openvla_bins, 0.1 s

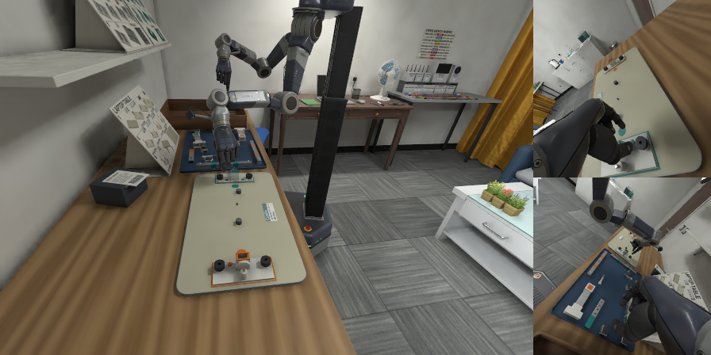R -204 -471 1272, -5 87 49, 16 50 -85, 15, tips 15 26 124, 15 68 125, 6 43 74, -10 40 66, -21 39 60. L -160 -41 883, -5 86 50, -37 -48 79, 14, tips 15 -26 125, 15 -67 125, 7 -43 74, -10 -40 66, -21 -39 59. Base. Camera 1298, 5 -86 -51

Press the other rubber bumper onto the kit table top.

128 128 128 128 128 128 40 128 128 128 128 128 128 128 128 128 128 128 128 128 128 128 119 114 143 129 121 125 39 128 128 128 128 128 128 128 128 128 128 128 128 128 128 128 128 128 128
